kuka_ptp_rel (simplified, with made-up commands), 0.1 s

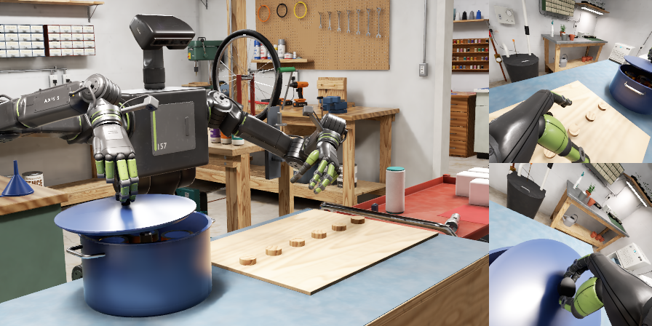R joints 122 79 -107 103 71 -77 48, 485 -455 1110, 0 -1 -100, 92 -40 0, 29, tips 16 23 124, 25 67 125, 8 67 125, -10 43 56, -22 42 51. L joints 47 42 -34 100 87 -67 30, 499 104 1038, -27 -65 -71, -93 38 1, 96, tips 15 10 124, 23 -100 126, 6 -104 125, -10 -40 66, -21 -39 60. Torso joints 443. Base. Camera 1516 -1179 1383, -68 71 -17, 72 69 -3

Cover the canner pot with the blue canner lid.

R: PTP_REL {A1 -0.20, A2 -0.11, A3 -0.02, A4 0.44, A5 -0.20, A6 0.03, A7 0.62}
R: GRIP(14.0)
